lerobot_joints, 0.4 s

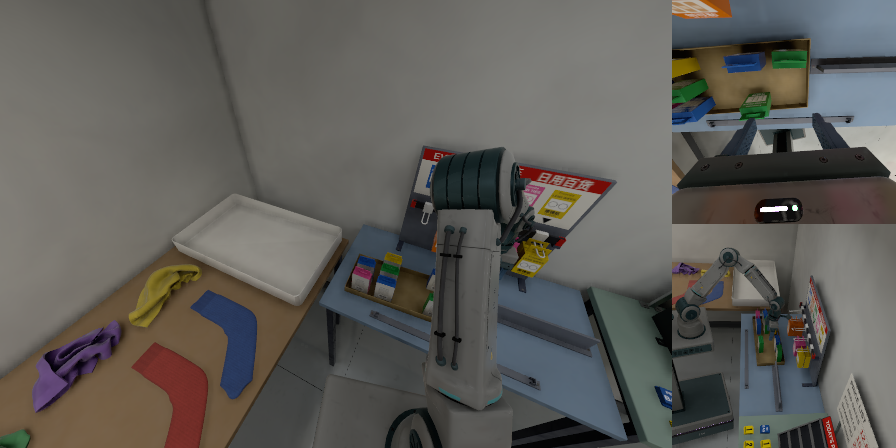R joints -13 39 -45 104 29 57 145, 501 -172 214, -13 1 -99, -18 -98 1, 79. Torso joints 559. Base. Camera 6 166 817, 72 14 -68, 20 -98 0
{"j1.pos": -12.9, "j2.pos": 38.9, "j3.pos": -45.5, "j4.pos": 104.3, "j5.pos": 29.0, "j6.pos": 57.3, "j7.pos": 145.1, "grip.pos": 72, "t1.pos": 559.1, "forward.pos": 0.0, "left.pos": 0.0, "turn_left.pos": 0.0}

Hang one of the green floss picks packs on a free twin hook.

{"j1.pos": -19.5, "j2.pos": 42.2, "j3.pos": -42.9, "j4.pos": 108.1, "j5.pos": 29.8, "j6.pos": 57.0, "j7.pos": 150.3, "grip.pos": 72, "t1.pos": 559.0, "forward.pos": 0.0, "left.pos": 0.0, "turn_left.pos": 0.0}
